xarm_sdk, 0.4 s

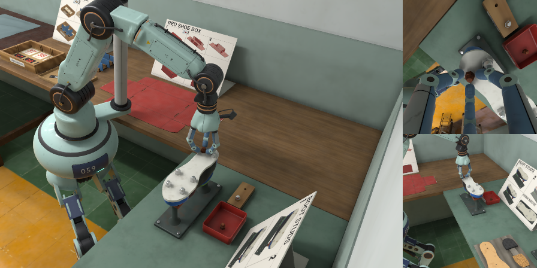R 404 272 177, 0 -1 -100, 68 -74 1, 24, tips 0 -20 147, 17 10 146, -17 10 146. Camera 1125 -283 915, -64 48 -60, 57 82 5
arm.set_servo_cartesian([403.9, 271.9, 177.2, 179.6, 0.2, 42.5])
arm.set_gripper_position(144)
arm.move_thumb(0.0, -20.0, 146.8)
arm.move_index(17.1, 9.9, 146.1)
arm.move_middle(-17.5, 10.2, 146.5)

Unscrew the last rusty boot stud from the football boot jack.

arm.set_servo_cartesian([403.8, 271.9, 174.1, 180.0, -0.1, 1.5])
arm.set_gripper_position(145)
arm.move_thumb(0.0, -19.5, 146.7)
arm.move_index(17.5, 9.3, 146.1)
arm.move_middle(-17.6, 10.3, 146.4)
